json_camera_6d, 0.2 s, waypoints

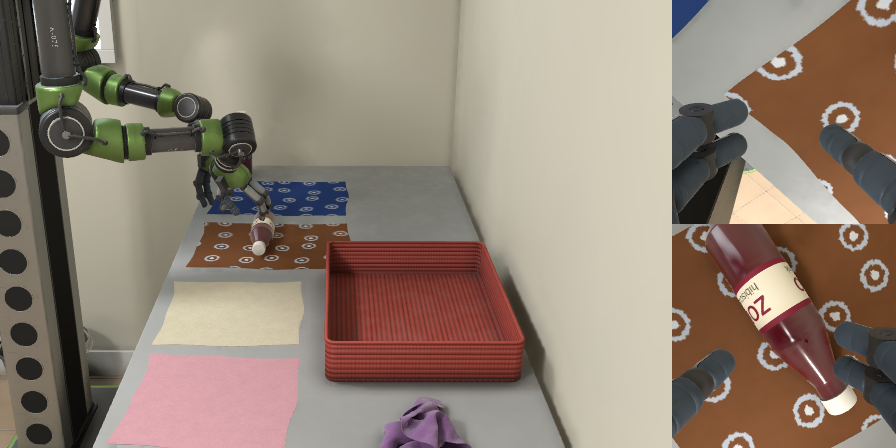R -201 -31 1948, 30 71 63, 87 5 -48, 60, tips 0 -39 145, 12 38 147, -12 38 147. L -298 -52 2077, 0 93 37, 70 27 -66, 43, tips 0 31 145, 12 -30 147, -12 -30 147. Base. Camera 1587, 0 -93 -37
{"right": {"position": [-0.201, -0.031, 1.948], "rotation": [0.379, -0.698, 0.607, 0.874, 0.054, -0.483], "gripper": 0.060, "thumb": [0.000, -0.039, 0.145], "index": [0.012, 0.038, 0.147], "middle": [-0.012, 0.038, 0.147]}, "left": {"position": [-0.298, -0.052, 2.077], "rotation": [0.710, -0.257, 0.656, 0.704, 0.266, -0.658], "gripper": 0.043, "thumb": [0.000, 0.031, 0.145], "index": [0.012, -0.030, 0.147], "middle": [-0.012, -0.030, 0.147]}, "base": [0.000, 0.000, 0.000]}

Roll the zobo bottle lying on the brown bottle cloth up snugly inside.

{"right": {"position": [-0.212, -0.028, 1.939], "rotation": [0.539, -0.601, 0.590, 0.780, 0.092, -0.619], "gripper": 0.061, "thumb": [0.000, -0.039, 0.146], "index": [0.012, 0.038, 0.147], "middle": [-0.012, 0.039, 0.147]}, "left": {"position": [-0.298, -0.049, 2.078], "rotation": [0.709, -0.257, 0.657, 0.705, 0.264, -0.658], "gripper": 0.042, "thumb": [0.000, 0.031, 0.145], "index": [0.012, -0.030, 0.147], "middle": [-0.012, -0.030, 0.147]}, "base": [0.000, 0.000, 0.000]}
